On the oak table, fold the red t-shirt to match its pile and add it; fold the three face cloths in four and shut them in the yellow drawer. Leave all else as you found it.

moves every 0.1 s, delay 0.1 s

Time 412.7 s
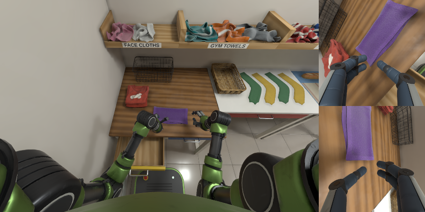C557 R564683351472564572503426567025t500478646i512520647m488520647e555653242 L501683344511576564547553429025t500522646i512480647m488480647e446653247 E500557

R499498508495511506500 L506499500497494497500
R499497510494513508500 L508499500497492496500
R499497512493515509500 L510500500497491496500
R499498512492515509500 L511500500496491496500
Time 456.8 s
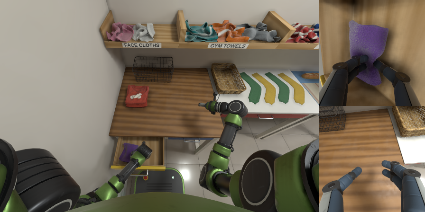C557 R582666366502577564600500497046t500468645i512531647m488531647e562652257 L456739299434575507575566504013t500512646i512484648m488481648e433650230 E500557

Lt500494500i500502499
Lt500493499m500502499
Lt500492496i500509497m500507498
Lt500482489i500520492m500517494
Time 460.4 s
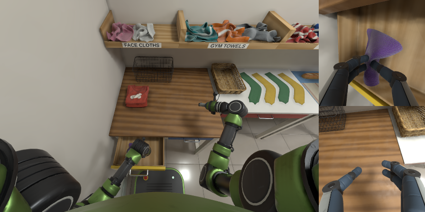C557 R582666366502577564600500497046t500468645i512531647m488531647e562652257 L463721300447584508585553502004t500505644i512485647m488483646e431648223 E500557

L514512499
L514513499500500502500
L514512499500500502500
L514512498500500502500
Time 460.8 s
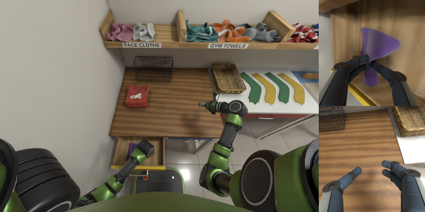C557 R582666366502577564600500497046t500468645i512531647m488531647e562652257 L467725300444582508583556502004t500505644i512485647m488483646e431649228 E500557

L515512498500500502500
L514513498500500502500
L514513498500500502500
L515512498500500502500
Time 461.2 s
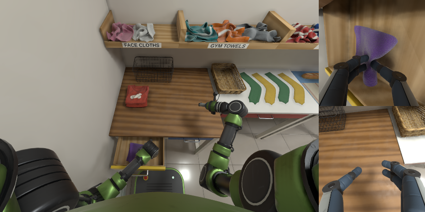C557 R582666366502577564600500497046t500468645i512531647m488531647e562652257 L472730299441581508581559502003t500505644i512485647m488483646e433651234 E500557

L515512498
L515511498
L515511498
L514510498
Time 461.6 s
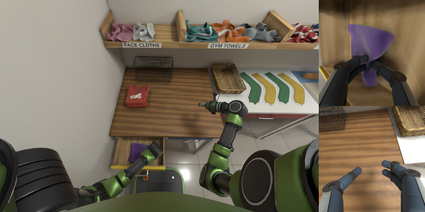C557 R582666366502577564600500497046t500468645i512531647m488531647e562652257 L478734299440580508580560502003t500504644i512485647m488483646e436652238 E500557

L513509498500500500500
L511507499
L508505499
hold
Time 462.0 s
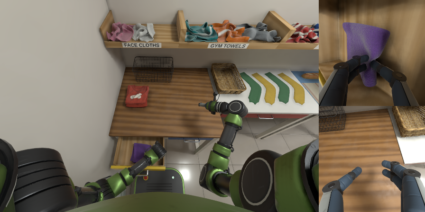C557 R582666366502577564600500497046t500468645i512531647m488531647e562652257 L482737298440579508580560502003t500504644i512485647m488483646e439652242 E500557

hold
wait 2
L500498500500500498500t500474483i500527487
L500496500500500497500t500484490i500519492m500517493
L499494499500500495500t500505498i500503497m500503498
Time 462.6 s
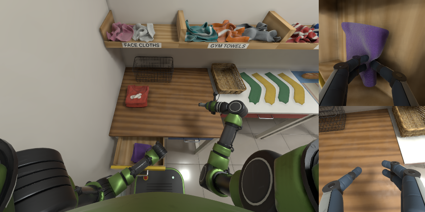C557 R582666366502577564600500497046t500468645i512531647m488531647e562652257 L483737298440580508580560502004t500504644i512485647m488483646e439652242 E500557

L499494499500500494500t500520501i500491499m500494500
L500494499500500493500t500521501i500489499m500491500
L501494499500501494500t500520502i500487501m500490501
L501495500500501496500t500509501i500494501m500495501
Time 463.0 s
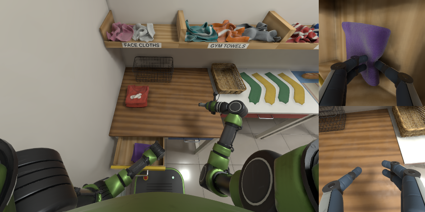C557 R582666366502577564600500497046t500468645i512531647m488531647e562652257 L483736298446584508584554502023t500519645i512480646m488479646e437652240 E500557

Lt500502500i500498500m500499500
Lt500498500i500501500
hold
hold
L502498499501500497500t500499500
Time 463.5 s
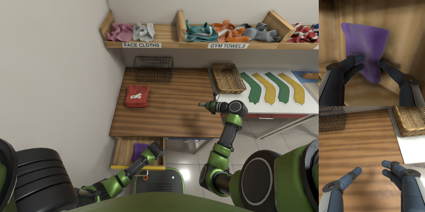C557 R582666366502577564600500497046t500468645i512531647m488531647e562652257 L483734298449586508586551502035t500527645i512475647m488475646e436652238 E500557

L504496499500500494500
L505491499500500490500
L505486499500501488500
L502479499501501486500
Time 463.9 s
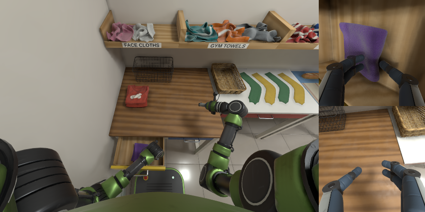C557 R582666366502577564600500497046t500468645i512531647m488531647e562652257 L485733298454588508589546502034t500526645i512475647m488475646e435651237 E500557

L499472500502502486500
L497467500502502486500
L496465501503502487500
L494467502504501488500
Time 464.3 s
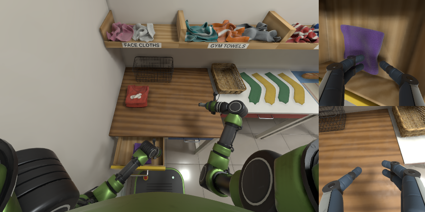C557 R582666366502577564600500497046t500468645i512531647m488531647e562652257 L485725299470595510595530500034t500526645i512475647m488475646e430649229 E500557

L492468503506501490500
L489470504507502491500
L487470506507502492500
L484472507507502491500
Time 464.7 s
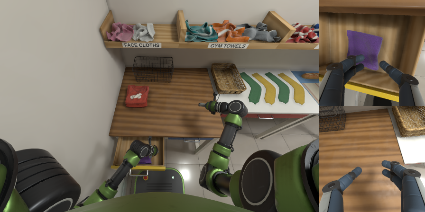C557 R582666366502577564600500497046t500468645i512531647m488531647e562652257 L483713300483597516599517500034t500526645i512475647m488475646e428646220 E500557

L482472508507502491500
L481475509507501492500
L481477509506501493500
L484482508505501494500
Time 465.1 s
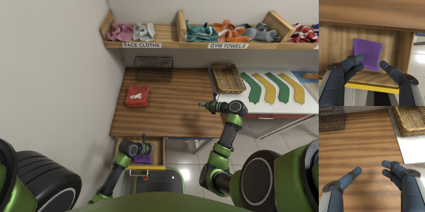C557 R582666366502577564600500497046t500468645i512531647m488531647e562652257 L478703303495597524600506499034t500526645i512475647m488475646e432643210 E500557

L487487506504501496500
L492492504
hold
hold
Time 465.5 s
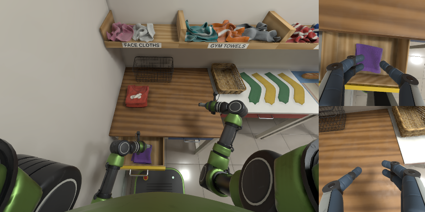C557 R582666366502577564600500497046t500468645i512531647m488531647e562652257 L473698306500596529600500498034t500526645i512475647m488475646e438642205 E500557

hold
L499504498499500500500t500503500i500497500m500497500
L498509497497500500500
L497516496495500500500
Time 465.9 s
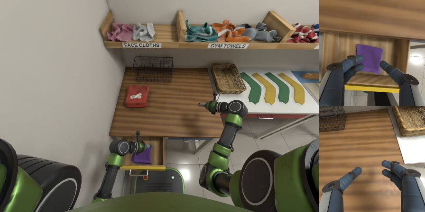C557 R582666366502577564600500497046t500468645i512531647m488531647e562652257 L473699306500596529600500498036t500527645i512474647m488474646e439642205 E500557

L497521495494500500500
L497525495492500500500
L496528495491500500500
L496530495491500500500
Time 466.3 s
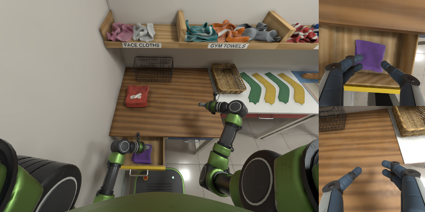C557 R582666366502577564600500497046t500468645i512531647m488531647e562652257 L472706304500598521600500498040t500529645i512472647m488472646e440643208 E500557

L497530495491500500500
L497530496491500500500
L498530497491500500500
L498531497
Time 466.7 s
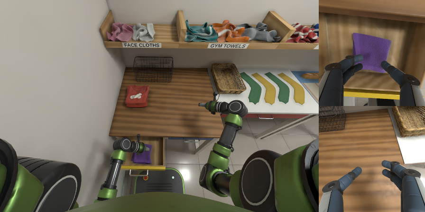C557 R582666366502577564600500497046t500468645i512531647m488531647e562652257 L471717303500600510600500498040t500529645i512472647m488472646e442646213 E500557

L499531497
L499531497
L499530497
L499529498
